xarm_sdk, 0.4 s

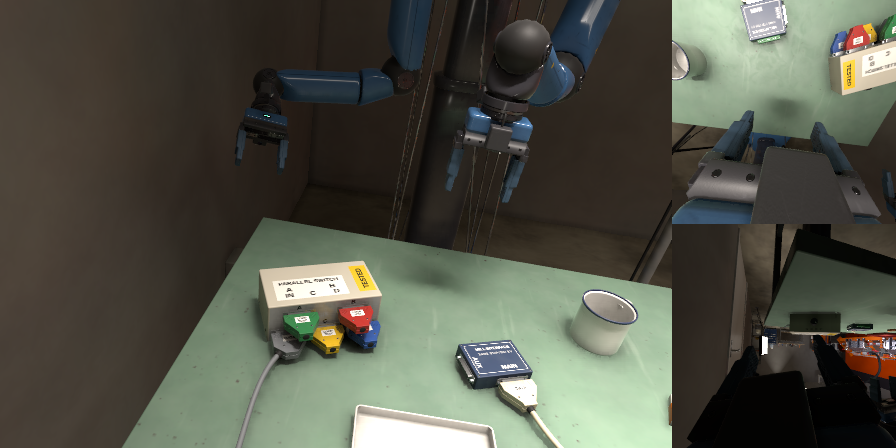R 344 -479 139, 85 10 -51, -24 95 -21, 80. L 551 -70 240, 5 -6 -100, -8 -100 5, 83. Camera 1300 -272 584, -86 -3 -51, -9 99 10
right.set_servo_cartesian([343.6, -479.2, 138.8, -157.7, 56.3, -146.8])
right.set_gripper_position(721)
left.set_servo_cartesian([551.5, -69.5, 240.2, 177.1, -3.2, -4.6])
left.set_gripper_position(747)

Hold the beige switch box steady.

right.set_servo_cartesian([343.1, -478.8, 138.4, -126.4, 29.8, -103.0])
right.set_gripper_position(615)
left.set_servo_cartesian([572.9, -117.8, 231.1, 170.5, -14.0, -15.6])
left.set_gripper_position(449)
